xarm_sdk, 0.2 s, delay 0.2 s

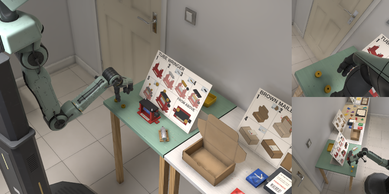R 541 -67 98, 1 -1 -100, 98 18 0, 60, tips 19 16 149, 31 95 150, 8 95 150, -13 48 78. Base. Camera -604 -1173 1479, 58 48 -66, 63 -78 0
arm.set_servo_cartesian([540.8, -66.9, 97.8, 179.7, 0.4, 100.1])
arm.set_gripper_position(442)
arm.move_thumb(19.5, 15.6, 149.2)
arm.move_index(31.1, 94.8, 150.2)
arm.move_middle(8.4, 94.5, 150.2)
arm.move_ring(-13.5, 48.3, 78.1)
base.move(0.0, 0.0, 0.0)

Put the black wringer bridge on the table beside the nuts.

arm.set_servo_cartesian([557.3, -136.7, 135.8, 179.7, 0.1, 91.4])
arm.set_gripper_position(475)
arm.move_thumb(19.3, 13.4, 148.9)
arm.move_index(31.0, 97.6, 150.3)
arm.move_middle(8.4, 97.3, 149.9)
arm.move_ring(-13.5, 48.5, 79.4)
base.move(0.1, 0.0, 0.0)
